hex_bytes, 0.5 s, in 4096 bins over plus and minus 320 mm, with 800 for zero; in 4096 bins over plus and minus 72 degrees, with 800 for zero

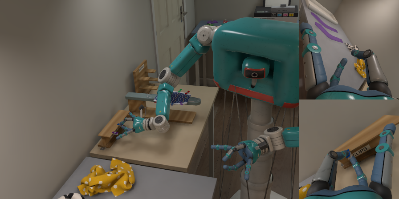R -228 894 1400, -93 16 34, 20 97 10, 9, tips 0 -11 123, 92 0 112, 0 11 124, -94 0 110. L 187 743 870, -91 9 -41, -9 -100 -3, 18, tips 0 16 123, 95 0 110, 0 -16 123, -96 0 109. Base. Camera 988, -5 48 88, 99 10 0

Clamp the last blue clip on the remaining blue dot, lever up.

800800800800800800FFF8008927947E180081980073675881D800817800800800800800800DA8800800800800800800800800800800800800800800800
